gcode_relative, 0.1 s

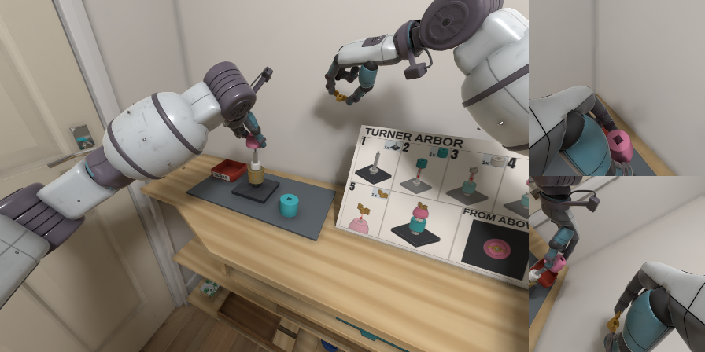R 885 -98 346, 60 9 -79, 38 84 39, 20, tips 22 30 153, 23 85 154, 9 56 78. L 877 147 204, 46 -38 -81, -63 -77 1, 31, tips 22 -21 153, 22 -91 155, 9 -54 82. Base. Head 9 30. Camera 267 14 432, 85 14 -50, 16 -99 0

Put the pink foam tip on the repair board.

T1 G91 G1 X0.0 Y0.0 Z0.0 A0.0 B0.0 C0.0 S5.1
T2 G91 G1 X-0.8 Y10.0 Z4.7 A0.0 B0.0 C0.0 S16.1
